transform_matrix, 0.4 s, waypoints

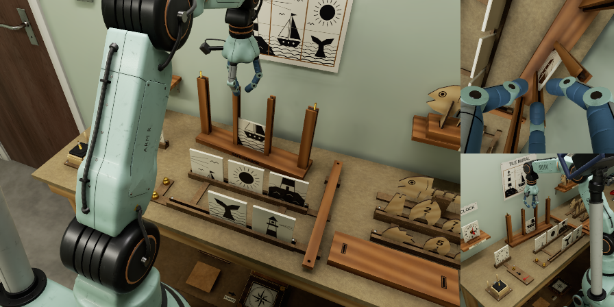R 507 -3 268, 0 0 -100, 100 -8 0, 24, tips 0 -20 146, 17 10 146, -17 10 146. Base. Camera -248 -314 754, 68 31 -66, 40 -91 -1
matrix: 0.081 0.997 -0.002 0.507 0.997 -0.081 0.004 -0.003 0.004 -0.002 -1.000 0.268; gripper: 0.024; thumb: 0.000 -0.020 0.146; index: 0.017 0.010 0.146; middle: -0.017 0.010 0.146
base: 0.000 0.000 0.000

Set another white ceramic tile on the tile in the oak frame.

matrix: 0.026 1.000 -0.001 0.398 1.000 -0.026 0.001 0.054 0.001 -0.001 -1.000 0.202; gripper: 0.028; thumb: 0.000 -0.022 0.146; index: 0.020 0.012 0.146; middle: -0.019 0.011 0.146
